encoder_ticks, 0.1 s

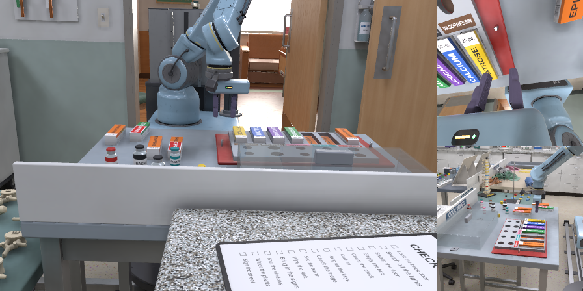R joints -72 33 -66 126 -123 -56 -8, 419 139 944, 0 0 -100, 3 -100 0, 33. Torso joints 488. Base. Camera 1495 142 1189, -95 0 -30, -1 100 3
1234,2424,1297,3477,647,1411,1952,33,488,0,0,2048

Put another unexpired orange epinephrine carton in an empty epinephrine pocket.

1297,2411,1273,3510,643,1427,1852,33,488,0,0,2048
